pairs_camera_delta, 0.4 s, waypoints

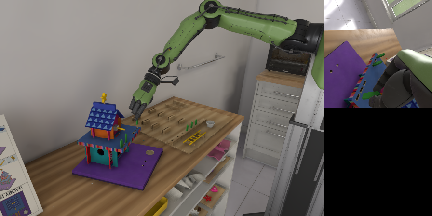R -94 32 901, -40 80 45, -27 37 -89, 2, tips 15 33 125, 16 57 126, 7 44 71, -10 40 63. Base. Camera 1439, 3 -92 -39

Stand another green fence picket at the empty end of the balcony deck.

position x=+1 y=+16 z=+7 rotation rx=-0.3 ry=+0.1 rz=-0.1 grip=-2 thumb thumb_x=+0 thumb_y=+4 thumb_z=+0 index index_x=+0 index_y=-4 index_z=-1 middle middle_x=+0 middle_y=+0 middle_z=+0 ring ring_x=+0 ring_y=+0 ring_z=+0 | base forward=+1 left=+0 turn_left=+0.0
